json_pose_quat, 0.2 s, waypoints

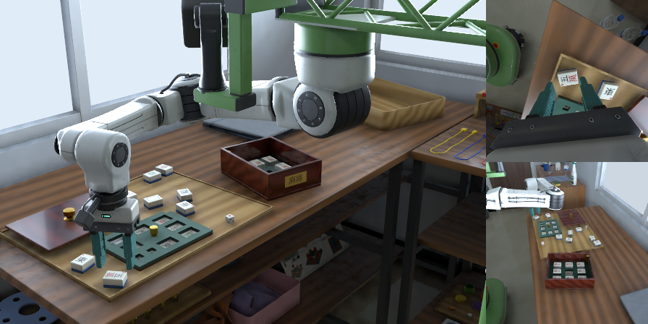R 601 312 60, 0 0 -100, 84 55 0, 48. Base. Camera -253 926 675, 61 -70 -38, -76 -65 -1
{"arm": {"position": [0.601, 0.312, 0.060], "rotation": [0.001, -0.476, -0.880, 0.001], "gripper": 0.048}, "base": [0.000, 0.000, 0.000]}

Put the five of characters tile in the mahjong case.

{"arm": {"position": [0.601, 0.316, 0.054], "rotation": [-0.001, -0.473, -0.881, -0.001]}}
